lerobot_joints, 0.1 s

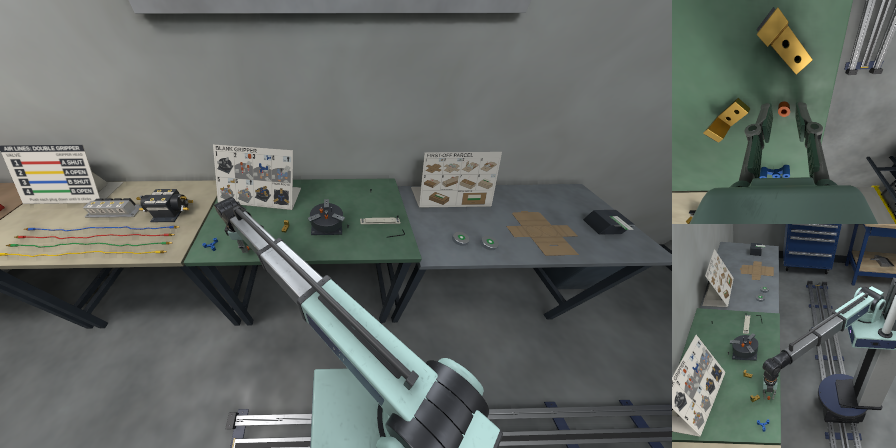R joints -43 85 180 185 0 -85 -47, 652 560 25, 0 0 -100, -100 0 0, 30. Torso joints 691. Base. Head -1 47. Camera 35 169 821, 68 -1 -73, -2 -100 0
{"j1.pos": -43.0, "j2.pos": 85.3, "j3.pos": 179.6, "j4.pos": 185.4, "j5.pos": -0.2, "j6.pos": -85.3, "j7.pos": -47.2, "grip.pos": 32, "t1.pos": 691.4, "forward.pos": 0.0, "left.pos": 0.0, "turn_left.pos": 0.0, "pan.pos": -0.9, "tilt.pos": 46.8}

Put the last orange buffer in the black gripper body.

{"j1.pos": -43.0, "j2.pos": 85.0, "j3.pos": 179.7, "j4.pos": 185.5, "j5.pos": -0.2, "j6.pos": -85.0, "j7.pos": -47.2, "grip.pos": 32, "t1.pos": 691.4, "forward.pos": 0.0, "left.pos": -0.1, "turn_left.pos": 0.0, "pan.pos": -0.8, "tilt.pos": 46.8}
